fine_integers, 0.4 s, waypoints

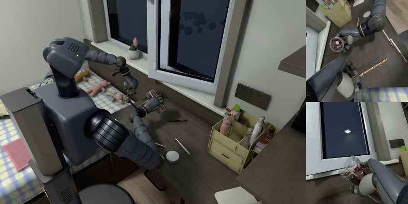R 601 30 127, 85 38 -35, 52 -57 64, 35, tips 15 22 125, 20 81 127, 4 63 125, -12 77 122, -28 83 109. L 521 197 135, -3 24 -97, -28 93 24, 0, tips 18 -37 106, 19 -53 108, 6 -45 63, -10 -43 56, -22 -42 51. Base. Camera -226 -704 880, 60 55 -57, 68 -74 0
60130,3036,12738,20376,13456,16658,3526,1493,2182,12514,2024,8081,12725,418,6334,12538,-1245,7741,12160,-2772,8262,10907,52084,19658,13490,-4528,30817,3810,0,1774,-3732,10564,1887,-5336,10770,639,-4453,6311,-1022,-4265,5615,-2187,-4217,5125,0,0,0

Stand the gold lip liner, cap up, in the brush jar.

60121,3011,12779,20385,13462,16637,2075,1364,5319,11771,2111,7083,12727,411,5298,12145,-1247,7986,12176,-2752,7512,10987,52347,20416,19953,-12559,27376,5529,28,1841,-4301,10250,1992,-4701,10402,639,-4461,6312,-1032,-4294,5581,-2138,-4172,5150,-1,-1,2
